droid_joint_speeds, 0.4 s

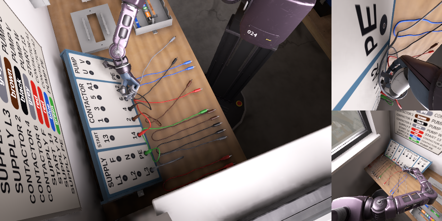R joints 49 78 -83 80 -29 38 -37, 480 -382 69, 91 30 -29, -41 56 -72, 0, tips 12 33 89, 15 52 92, 6 38 52, -9 37 47, -18 35 42. Torso joints 743. Base. Camera 760 -109 958, -32 -11 -94, -43 90 4

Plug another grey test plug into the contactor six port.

[0.00, 0.00, 0.00, 0.02, 0.00, -0.01, 0.00, 0.87, -0.012, -0.084, 0.048, -0.019, 0.082, 0.054, 0.000, -0.003, 0.017, 0.001, -0.005, 0.019, 0.001, -0.006, 0.014, 0.000, -0.001, 0.001, 0.000]
